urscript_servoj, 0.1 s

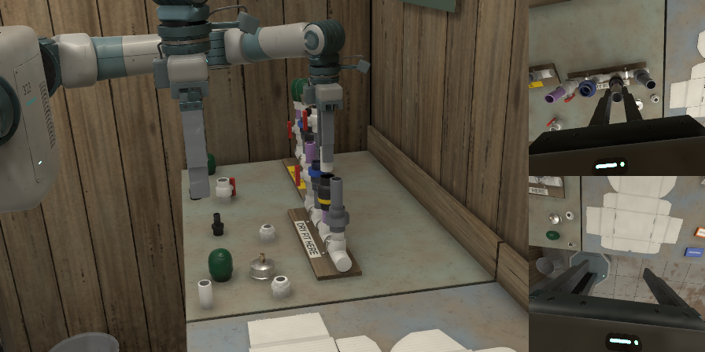R joints -16 134 26 129 127 -68 49, 418 -316 396, 0 0 -100, 0 -100 0, 128. L joints 86 26 -80 82 86 -98 57, 690 145 239, -1 0 -100, 3 -100 0, 25. Torso joints 760. Base. Camera 439 -1114 682, 8 93 -36, 99 -11 -6
servoj([-0.2715, 2.3443, 0.4579, 2.2596, 2.2192, -1.1811, 0.8477]) # right
rq_move(0) # right
servoj([1.5095, 0.4620, -1.3971, 1.4284, 1.4983, -1.7082, 0.9873]) # left
rq_move(205) # left
set_torso([0.760])
set_base([0.000, 0.000, 0.0000])

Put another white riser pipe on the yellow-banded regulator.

servoj([-0.2717, 2.3433, 0.4574, 2.2590, 2.2191, -1.1813, 0.8465]) # right
servoj([1.5021, 0.4611, -1.3982, 1.4260, 1.4898, -1.6990, 0.9844]) # left
rq_move(255) # left
set_base([0.000, 0.000, -0.0002])
